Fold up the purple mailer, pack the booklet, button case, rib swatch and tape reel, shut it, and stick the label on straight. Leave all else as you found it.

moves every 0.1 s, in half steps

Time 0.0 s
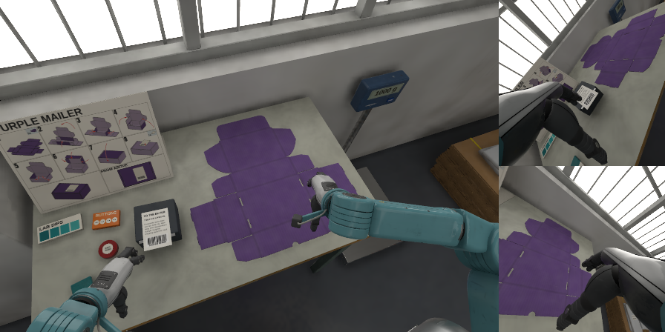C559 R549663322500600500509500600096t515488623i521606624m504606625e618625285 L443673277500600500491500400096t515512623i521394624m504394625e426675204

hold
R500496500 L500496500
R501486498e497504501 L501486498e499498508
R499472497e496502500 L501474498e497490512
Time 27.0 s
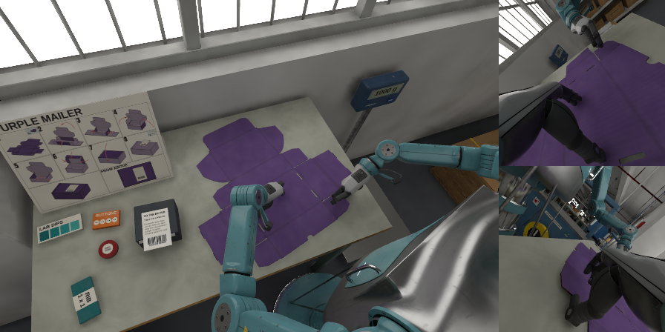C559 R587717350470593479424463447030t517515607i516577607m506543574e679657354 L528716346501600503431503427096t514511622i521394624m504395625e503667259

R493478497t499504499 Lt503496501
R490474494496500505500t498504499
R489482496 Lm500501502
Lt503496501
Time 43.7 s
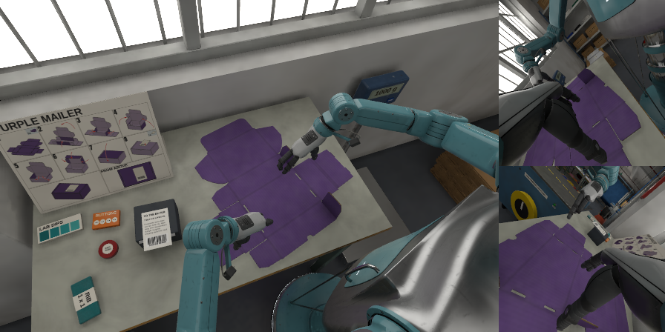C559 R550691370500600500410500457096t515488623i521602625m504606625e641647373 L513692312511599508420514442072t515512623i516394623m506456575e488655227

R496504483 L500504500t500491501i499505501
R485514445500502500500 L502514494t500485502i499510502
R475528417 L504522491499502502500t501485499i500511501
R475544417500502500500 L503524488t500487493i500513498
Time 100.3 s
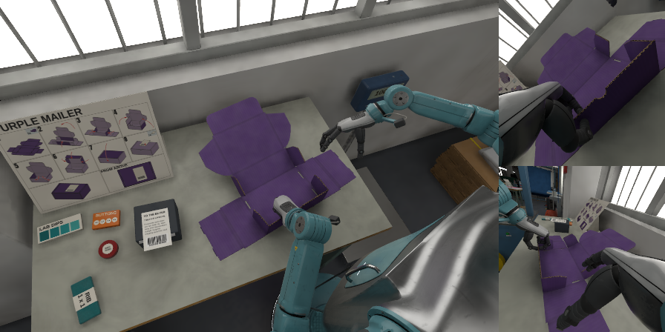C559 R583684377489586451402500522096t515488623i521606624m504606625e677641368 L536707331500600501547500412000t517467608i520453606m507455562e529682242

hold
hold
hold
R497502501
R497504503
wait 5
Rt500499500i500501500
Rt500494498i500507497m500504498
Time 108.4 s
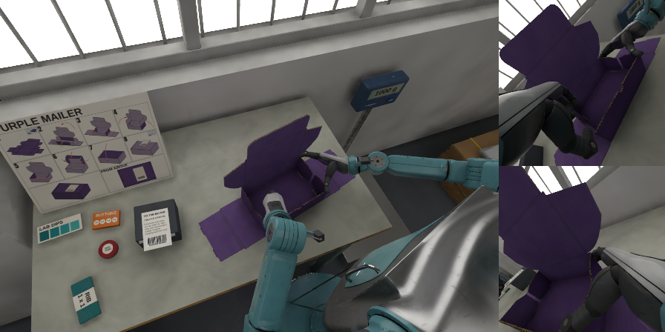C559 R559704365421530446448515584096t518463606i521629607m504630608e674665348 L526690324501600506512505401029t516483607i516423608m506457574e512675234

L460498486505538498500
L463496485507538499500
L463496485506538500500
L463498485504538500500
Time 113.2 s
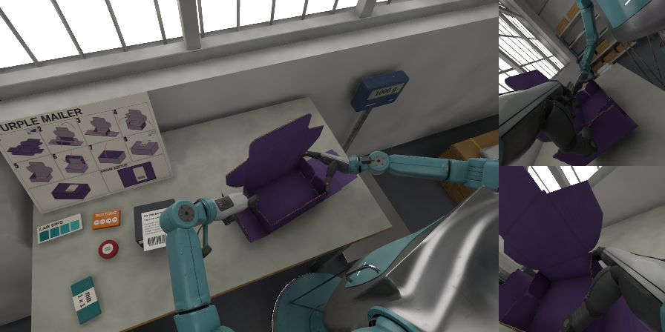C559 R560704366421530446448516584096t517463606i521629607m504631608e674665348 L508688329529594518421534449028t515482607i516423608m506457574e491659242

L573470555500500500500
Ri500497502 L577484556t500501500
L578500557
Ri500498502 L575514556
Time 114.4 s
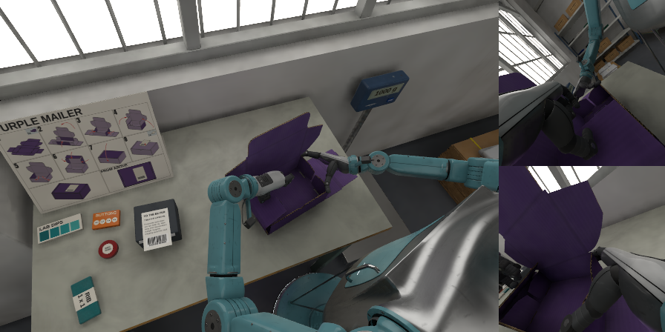C559 R559704366421530446448516584096t517463606i521630607m504631608e674665348 L529689344529594518421534449029t516484607i516423608m506457574e499664257

L436442461501500498500
Ri501497502 L427456456502500494500
Rt481506502 L420472451506500491500
L417486448506500490500
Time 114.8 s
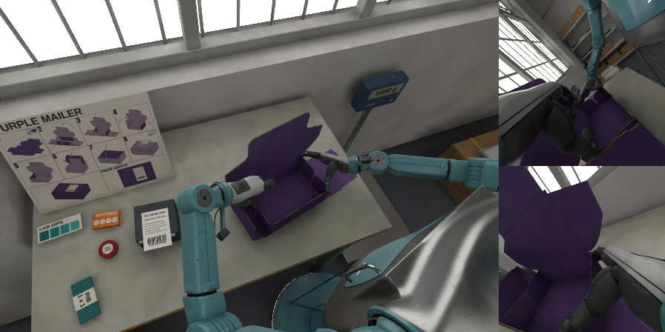C559 R559704366422530446448516584096t517463606i522630607m504631608e674665348 L514681334532592521422539450029t516484607i516423608m506457574e492660249

Ri500497502 L416496447506500490500
L416502447506500490500
L415504449507500488500
L422506452505502487500
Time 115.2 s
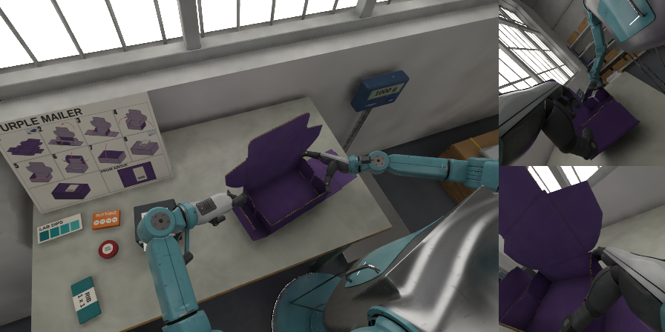C559 R559704366422530446448516584096t517463606i522629607m504631608e674665348 L496680323540588526426548453029t516484607i516423608m506457574e489657240

L452504470503502493500
L484502491
hold
Ri499498502 L499500502
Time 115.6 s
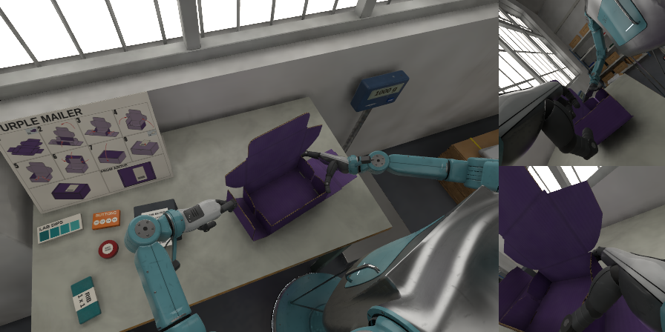C559 R559704366422530446448516584096t517463606i522629607m504631608e674665348 L492681320542586527427550454029t516484607i516423608m506457574e488656239

hold
Lt501501503i499497505m500500504
Lt503508512i500488514m499497521
Lt499518516i502478516m498475542
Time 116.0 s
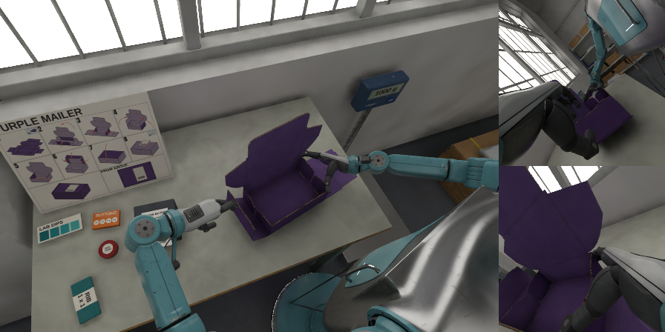C559 R559704366422530446448516584096t517463606i521630607m504631608e674665348 L492681320542587527427550454038t518488615i515414618m506457587e488656239

Lt499524513i503477510m498451545
Lt499520505i505486503m499442529
Li504495500m500465511
Lt499505499i503499500m500480500
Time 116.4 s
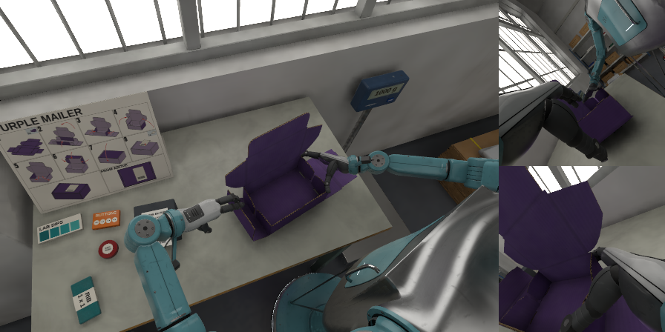C559 R559704366422530446448516584096t517463606i521630607m504631608e674665348 L492681320542587527427550454096t517511623i521395624m504401626e488656239

Lm500492500
Lm500494499
Ri500497501 L499502502t500497501i500503501m500503500
L499506504t500492502i500508501m500511500
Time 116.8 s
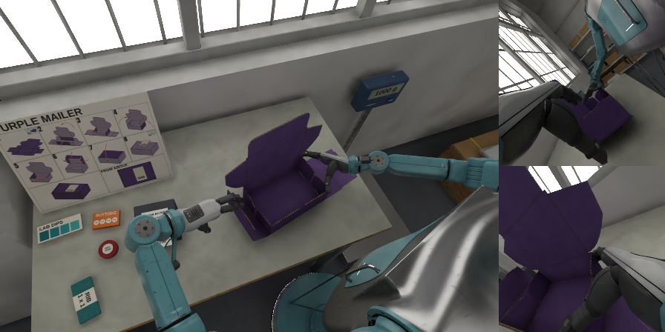C559 R559704366422530446448516584096t517463606i521629607m504631608e674665348 L492681320542587527427550454096t515511623i521396625m504397625e488656239

L496510505501500498500t500489501i500512501m500512500
L496512505501500496500t500488501i500512500m500511500
L496512505t500489500i500510500m500511500
L495512507503498499500t500490500i500511500m500512500
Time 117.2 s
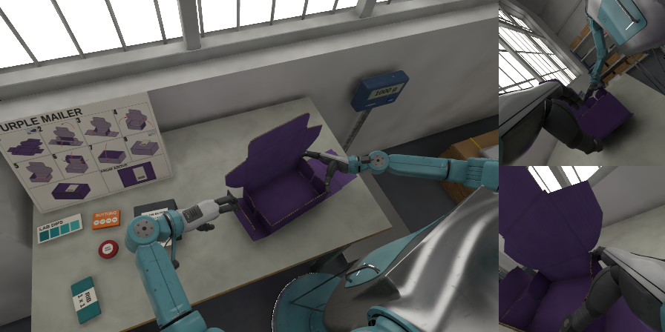C559 R559704366422530445448516584096t517463606i521629607m504631608e674665348 L492683321544586528428552454071t515497625i521411626m504412626e488657241

Ri500498502 L495512507503498497500t500490500i500511500m500512500
L496514505501500496500t500490500i500509500m500505500
L496512505t500492500m500504500
Ri500498502 L495512507501500498500t500497500
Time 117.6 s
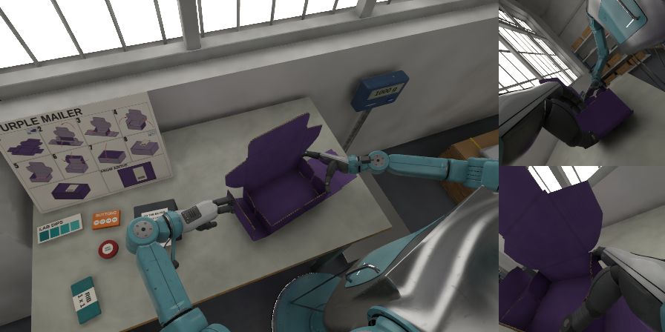C559 R559704366422530446448516584096t517463606i521630607m504631608e674665348 L491685322545584529429554454050t515486625i521421626m504420626e489658243

L495512507501500496500t500502500m500501500
L496512505t500497499i500503499m500503499
L496512505503500499500t500499500i500500499m500501500
L496512505503500499500t500497500i500502500m500501500
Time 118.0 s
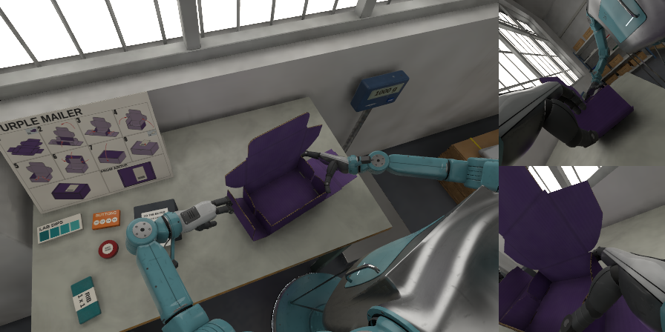C559 R559704366422530446448516584096t517463606i521630607m504631608e674665348 L490688323547583530430556455047t516485624i521423625m504423625e489658245

L495512507501500496500t499500500i500498500m500499500
Ri500497502 L495512507
Rt480507502 L496512505501500498500
L496512505501500498500
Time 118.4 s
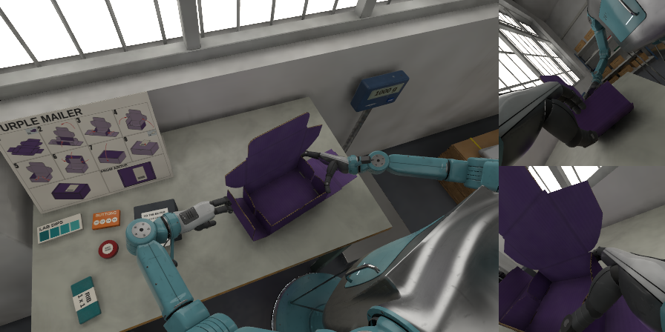C559 R559704366422530446448516584096t517463606i521630607m504631608e674665348 L489690324549582531431558456048t515485624i521422625m504422625e490658247

L499514508501500496500
L520528519506500491500
L545540533510498487500
L563530542512498481500
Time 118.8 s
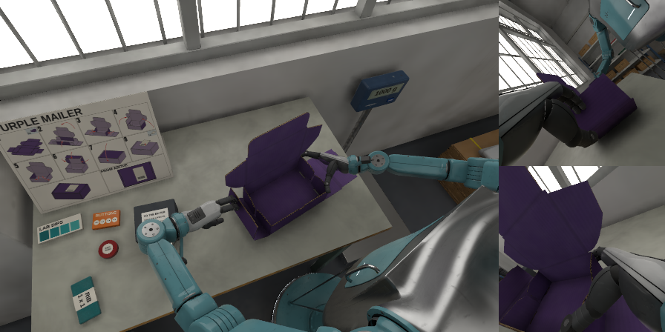C559 R559704366422530446448516584096t517463606i521630607m504631608e674665348 L494695328553577534435563458048t515485624i521422625m504422625e493661251

L568512546514500482500
L568506544511498489500e530524510
Rt480507503 L565506541506494500500e528524494
L561506537502492512500
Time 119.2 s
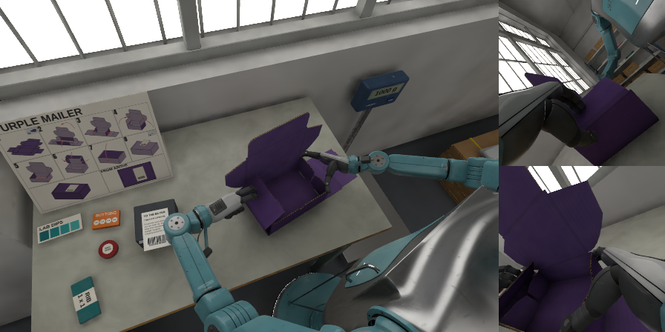C559 R559704366422530446448516584096t517463606i521630607m504631608e674665348 L510697339557571542440571462048t515485624i521422625m504422625e500666254

L554508532500490522500
L538512519499488530500
L519514507499486534500
L510514502499486534500t501499500
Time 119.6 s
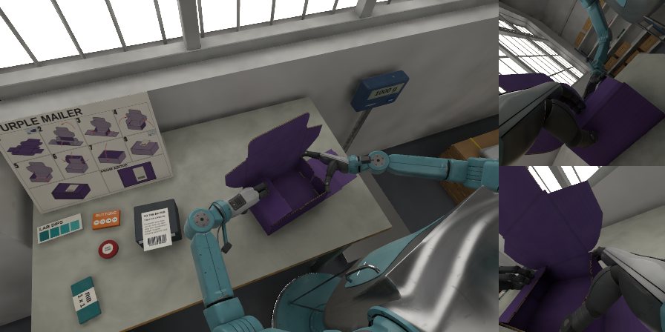C559 R559704366422530446448516584096t517463606i521630607m504631608e674665348 L517700342536582545430555455049t514485624i521421625m504422625e503670248

Ri499497502 L508514501499488534500m500502500
L506510500501490530500t501493499i500504500
L504508500504492527500
Ri500498502 L503508499505492526500t500493500i500505500m500501500
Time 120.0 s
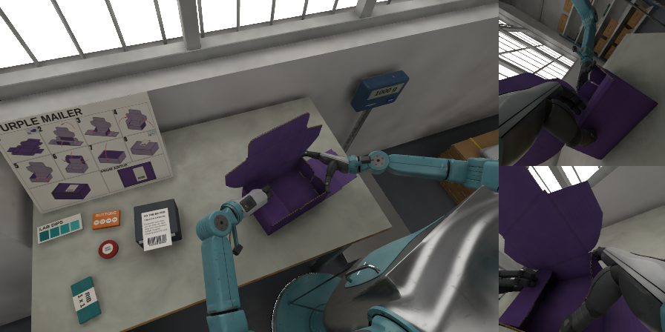C559 R559704366422530445448516584096t517463606i521630607m504631608e674665348 L517702342513587548423539451044t515482624i521423625m504424625e503670241

L504508500504492527500t500494500m500501500
L504510500504494527500i500505500m500502500
Ri500497502 L503510499507494526500t500494500m500502500
L502512501509494527500i500504500m500502500
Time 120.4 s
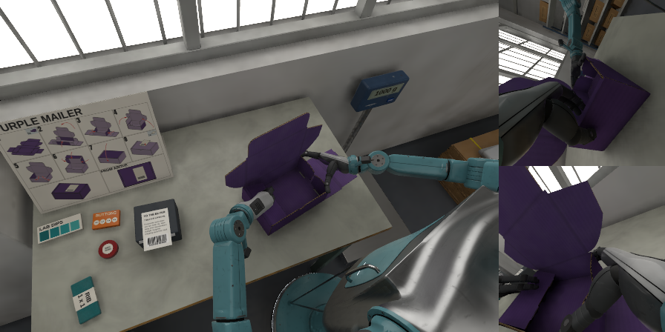C559 R559704366422530446448516584096t517463606i521630607m504631608e674665348 L517703342493585552419526448039t514480624i521425625m504426625e504671237

Rt480507502 L502516501509494527500t501494499i500504499m500502500
Ri500497502 L503516499509496525500i500505499m500503500
L501518498507496525500t501495499
Rt480507502i500497502 L498524499502498522500t502494499i500504500
